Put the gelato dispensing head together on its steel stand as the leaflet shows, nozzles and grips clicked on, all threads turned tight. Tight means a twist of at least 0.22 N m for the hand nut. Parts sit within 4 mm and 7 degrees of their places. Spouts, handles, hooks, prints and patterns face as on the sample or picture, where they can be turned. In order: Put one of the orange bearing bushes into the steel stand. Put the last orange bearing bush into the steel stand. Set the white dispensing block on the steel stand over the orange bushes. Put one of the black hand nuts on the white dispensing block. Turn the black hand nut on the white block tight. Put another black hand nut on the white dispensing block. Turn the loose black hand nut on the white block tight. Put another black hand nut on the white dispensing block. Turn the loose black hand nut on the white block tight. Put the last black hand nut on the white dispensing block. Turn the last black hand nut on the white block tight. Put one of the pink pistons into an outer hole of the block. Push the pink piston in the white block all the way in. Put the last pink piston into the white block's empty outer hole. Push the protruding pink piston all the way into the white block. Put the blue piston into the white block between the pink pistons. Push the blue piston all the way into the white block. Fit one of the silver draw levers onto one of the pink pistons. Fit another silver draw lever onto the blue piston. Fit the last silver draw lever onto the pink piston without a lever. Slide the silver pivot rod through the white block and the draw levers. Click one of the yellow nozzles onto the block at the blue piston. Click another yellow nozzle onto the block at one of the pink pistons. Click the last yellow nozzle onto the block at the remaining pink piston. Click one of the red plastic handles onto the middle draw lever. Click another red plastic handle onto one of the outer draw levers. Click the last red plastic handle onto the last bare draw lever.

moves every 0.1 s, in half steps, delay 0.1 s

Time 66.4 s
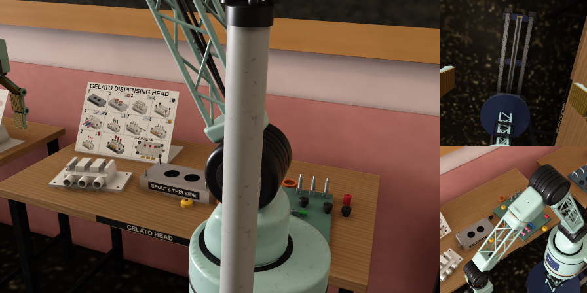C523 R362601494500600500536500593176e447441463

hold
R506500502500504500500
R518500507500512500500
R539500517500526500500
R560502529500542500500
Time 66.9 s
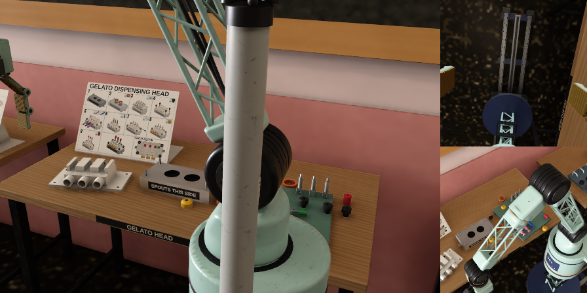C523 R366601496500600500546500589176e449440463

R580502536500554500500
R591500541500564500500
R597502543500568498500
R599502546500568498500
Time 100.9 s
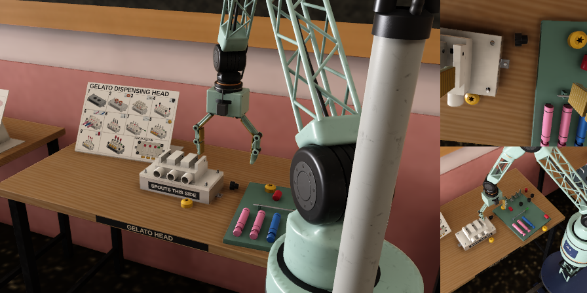C523 R515649578500600499593500462175e531463522

B436500500
B439501500
B443501500
B449500500
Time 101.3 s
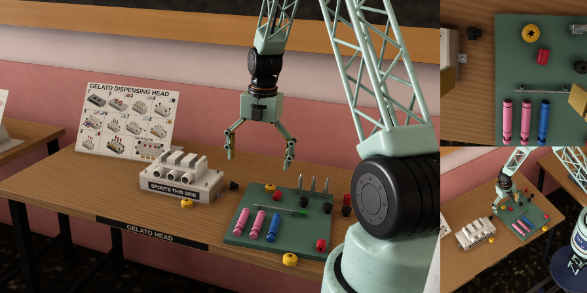C523 R539649568500600499593500462175e556463512

B455500500
B462501500
B470500500
B479500500
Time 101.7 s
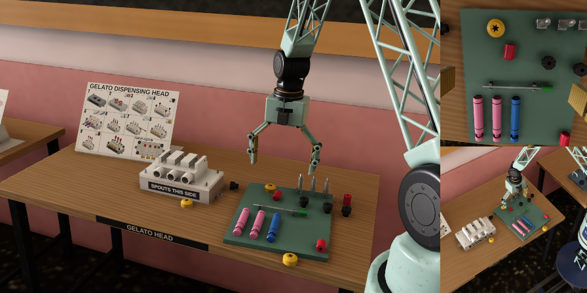C523 R555649562499600499593500462175e572463505

B489500500
R498498498500500498500
hold
hold
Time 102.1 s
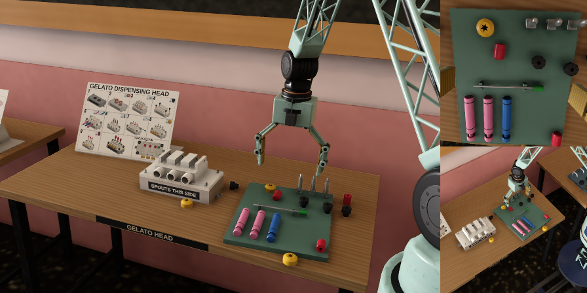C523 R558649561500600499593500462175e575463504

R500500500
hold
hold
hold
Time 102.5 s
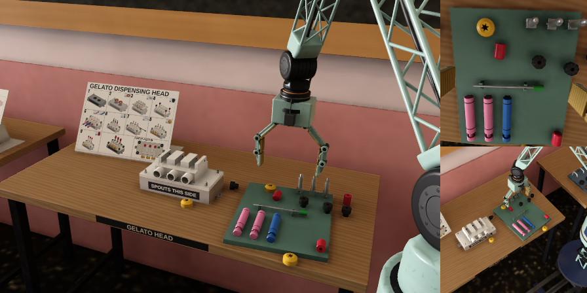C523 R558649561500600499593499462175e574463504

hold
R508502501500500500482
R518504499500500500460
R524504500500500500460
R524504500500500500460
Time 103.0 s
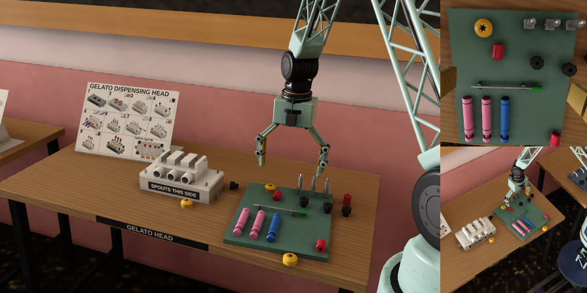C523 R560650561500600499593499462159e576463505

R526506500500500500460
R526506498500498500460
R526506498502498500460
R526506500502500500460
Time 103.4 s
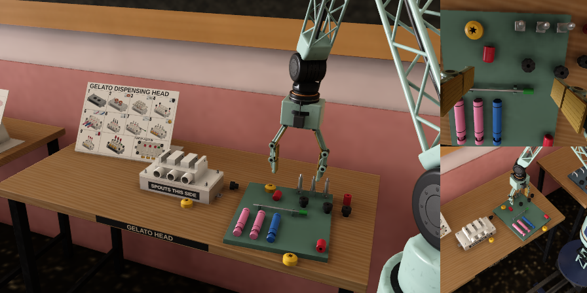C523 R566651561500600499593500463114e580463506

R526506502500500498460
R526510500500500498460
R522522500500500500467
R520534500
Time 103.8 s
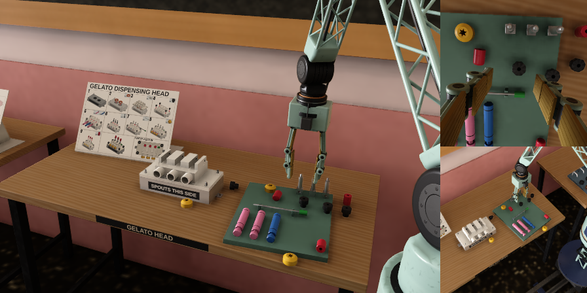C523 R571653561500600500593500463057e583465508

R512536501
R504528498
R500516500
hold
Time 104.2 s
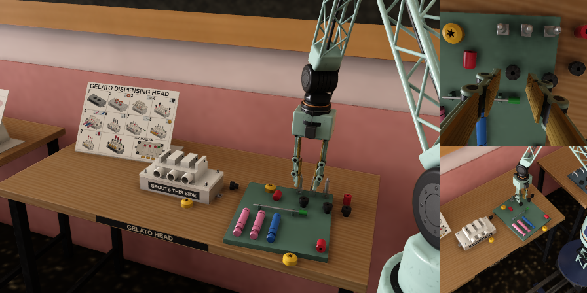C523 R574660561499600500593500463045e583469513

hold
hold
hold
R498512498
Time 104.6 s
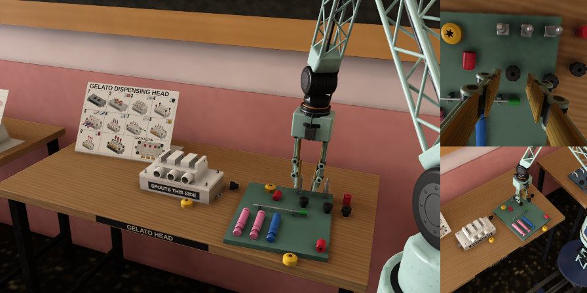C523 R573660561500600500593500463045e583468513

R498524498
R498542500
R498548500
R498540500
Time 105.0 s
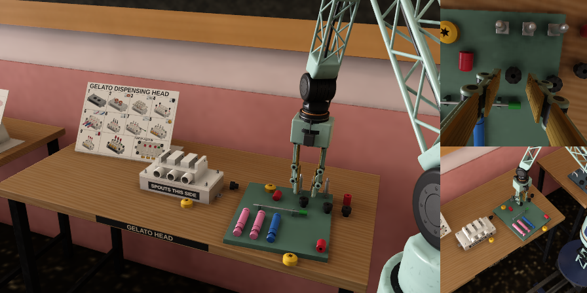C523 R573668561500600499593500463046e582474518

R500524500
R500510500
hold
hold
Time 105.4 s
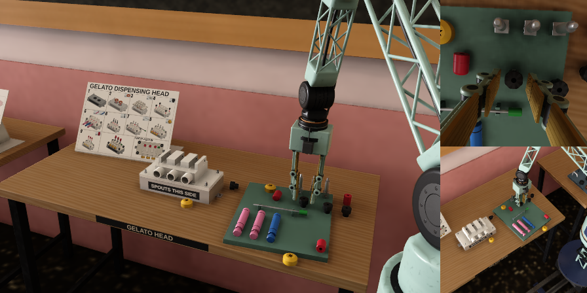C523 R573672561500600500593500463045e581476520

R500500500500500500478
hold
hold
hold
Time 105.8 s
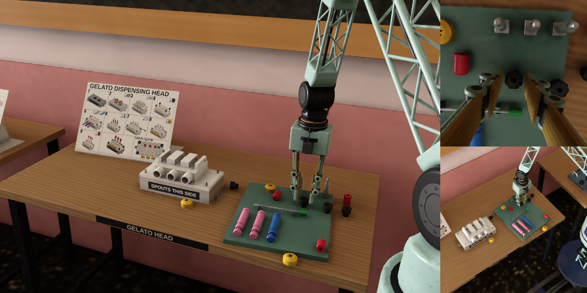C523 R573672561500600500593500463031e581477520

hold
hold
hold
R500500500500500500490
hold
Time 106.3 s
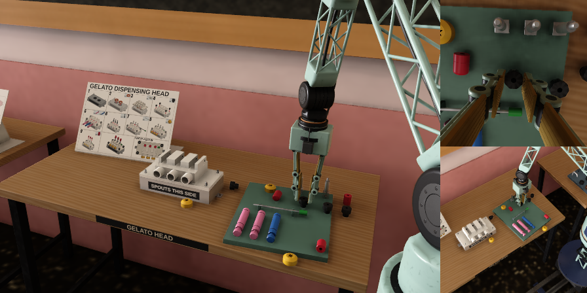C523 R573672561500600500593500463030e581477520

hold
hold
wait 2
R500486500
R500470500500498500500
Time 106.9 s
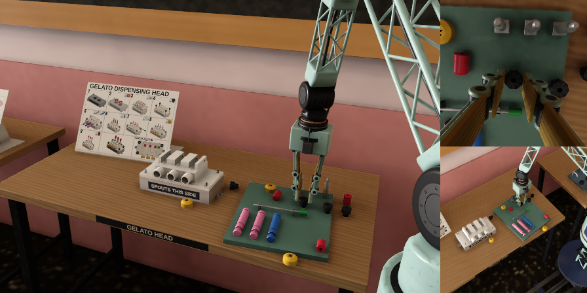C523 R573671561500600500593500463030e581476520

R492448501500494500500
R477434506500488498500
R449434512500472498500
R422444520498458500500
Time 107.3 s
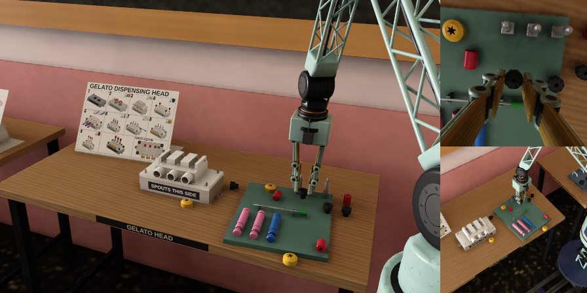C523 R569659562500600501595500470030e579467511

R400456527498448500500
R390464528498442500500
R386468528500438502500
R385470530500438504500
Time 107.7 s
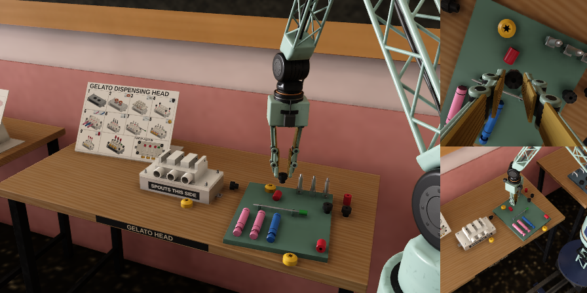C523 R548650567502600499599498510030e566467506

R385470529500438504500
R383474529502438504500
R383478529502438504500
R383480529502436504500
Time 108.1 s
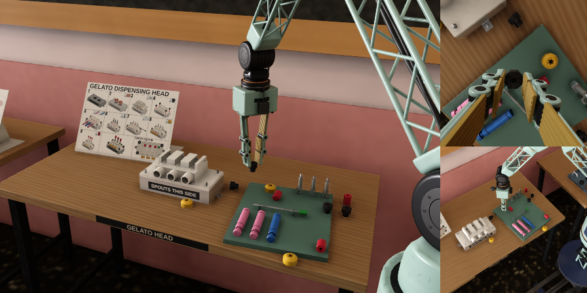C523 R523643573502600499584498554030e553470504

R383484531500436504500
R383486531500438504500
R381490529502438504500
R381494529502436504500
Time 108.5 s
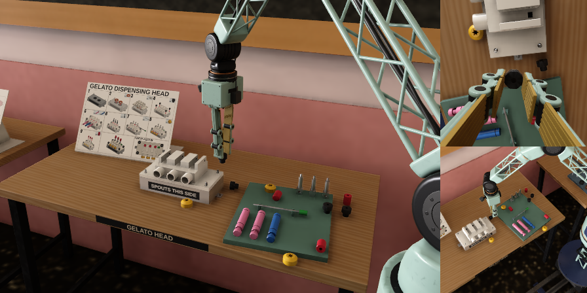C523 R498639580502600499550500587030e540478505

R383498531502436504500
R383500531502436504500
R381504529502436504500
R381506531502436504500
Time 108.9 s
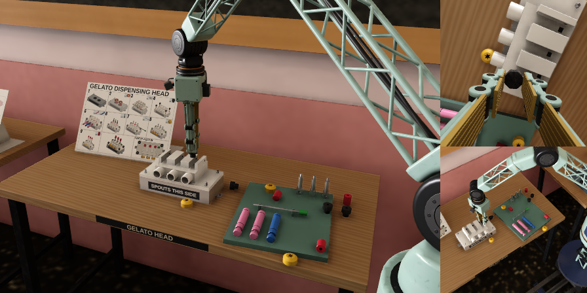C523 R473638586502600499503501600030e526490508

R381510531502436504500
R385514532502438506500
R394522528502444506500
R410536525504452504500
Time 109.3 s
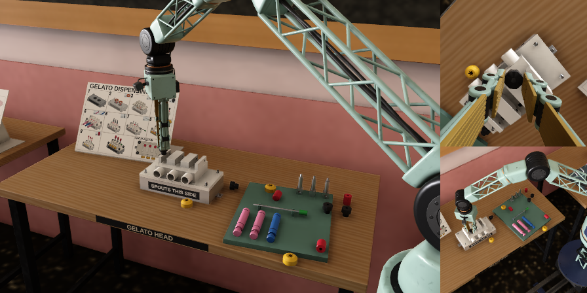C523 R448640592502600499457502590030e513508511

R439552517504466504500
R467562510504482504500
R487556507502492504500
R496538502502498504500
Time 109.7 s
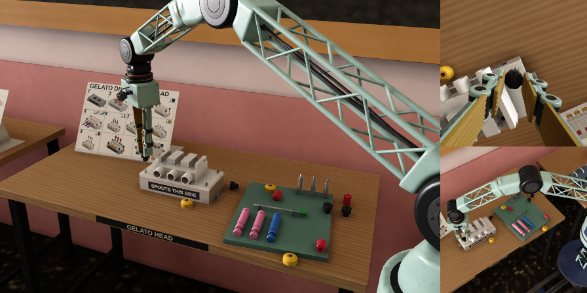C523 R436651595502600500439501579030e506520514

R502520502
R502506500
hold
hold
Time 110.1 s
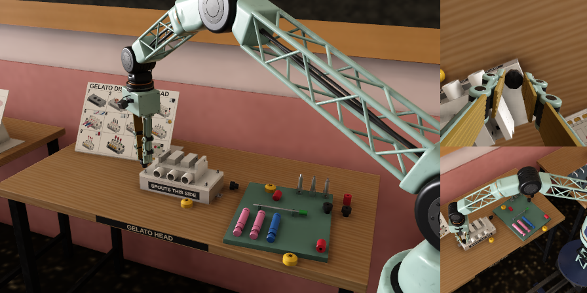C523 R436654595500600500438500579030e506520514

R500504500
R502508500
R502512500
R500512500
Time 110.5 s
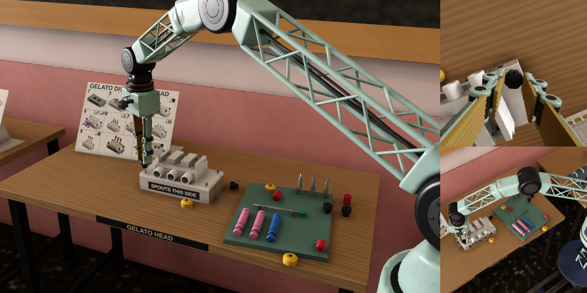C523 R436656595501600500438500579030e506521515

R500512500
R500510500
R500512500
R500500500
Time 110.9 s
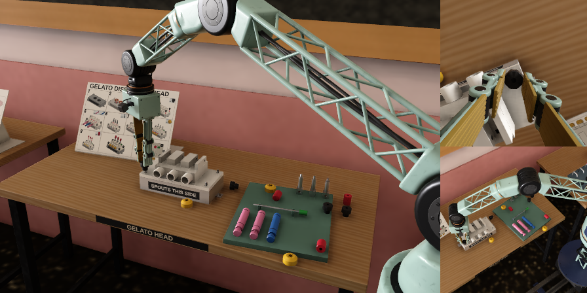C523 R436657595500600500438500579030e506522515

hold
hold
hold
hold
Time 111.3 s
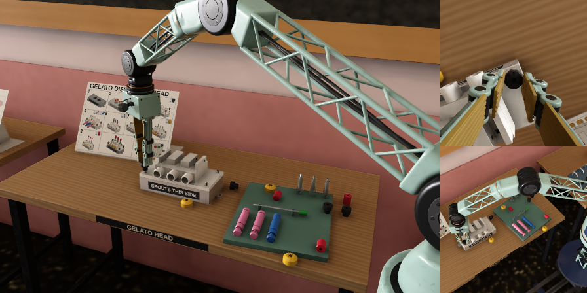C523 R436657595500600500438500579030e506522515

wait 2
R500502502
R500506502
R500508502
R500508500
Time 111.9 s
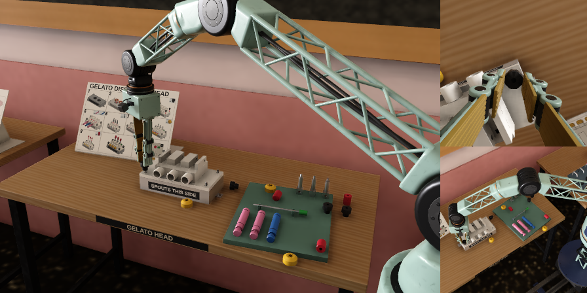C523 R436657596501600500438500579030e506522515

hold
hold
hold
hold
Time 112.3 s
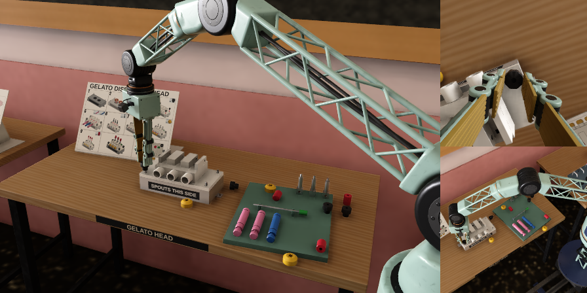C523 R436657595501600500438500579030e506522515

hold
R498508500
R498506502
hold
R500508504
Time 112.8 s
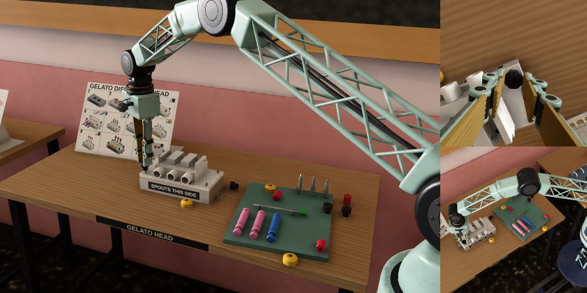C523 R436657596501600500438501579030e506522515

R502508504
R502506502
hold
R504508500
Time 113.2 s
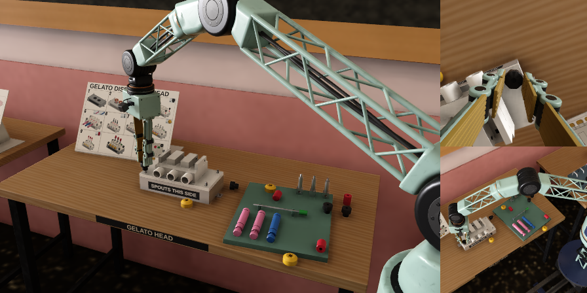C523 R436657596500600500438500579030e506522515

hold
R502508498
R502508496
hold
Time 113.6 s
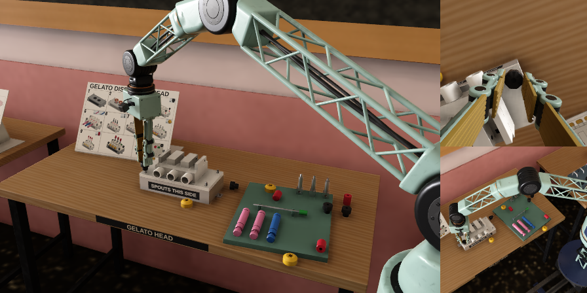C523 R437657595500600501438499579030e506521515

R498508498
R498502498
R500502500
R500504500
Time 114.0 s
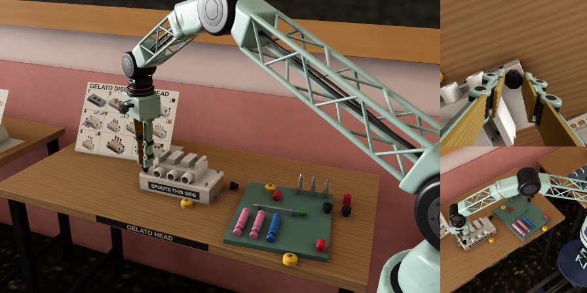C523 R437658595501600501438500579030e506522515

R500506500500500500500
R500506500502500500500
R500506500
R500506500
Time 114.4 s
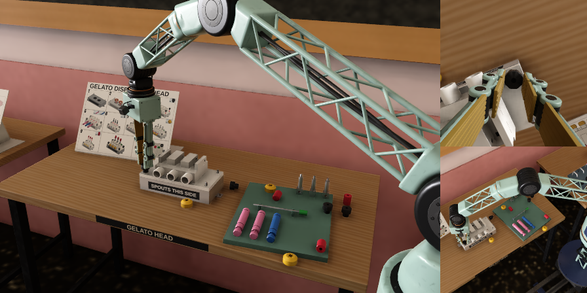C523 R437659595501600501438500579030e506522515

R500508500
R500510500500500500500
hold
R500508500498500498500
hold
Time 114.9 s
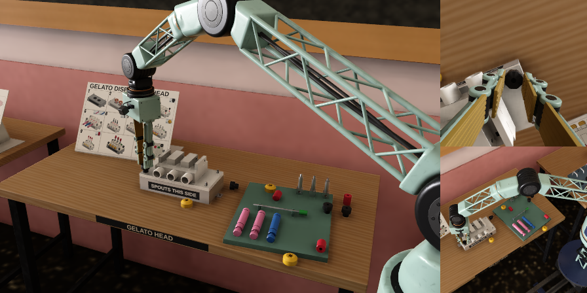C523 R437659595501600501439500579030e505523515

hold
R500500500500500500500
hold
hold
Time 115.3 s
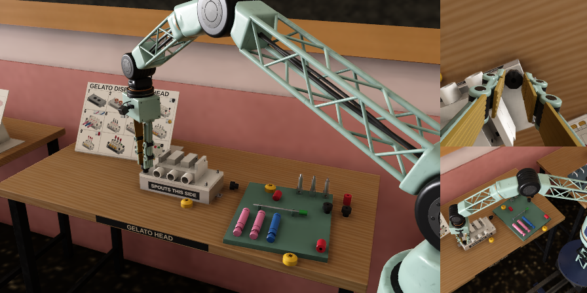C523 R437659595501600501439500579030e505523515

hold
hold
R500500500500530500500
R500500500500560500500
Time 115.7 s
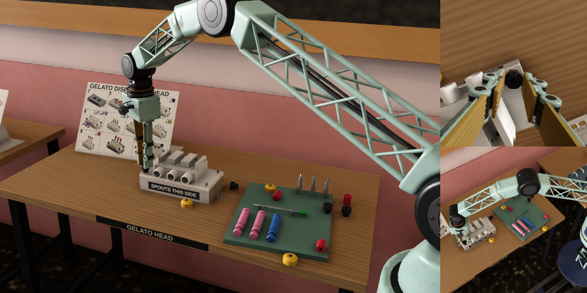C523 R437659595501600500446500584030e505523515

R500500500500572500500
R500500500502576500500
R500500500502578500500
R500500502502580500500
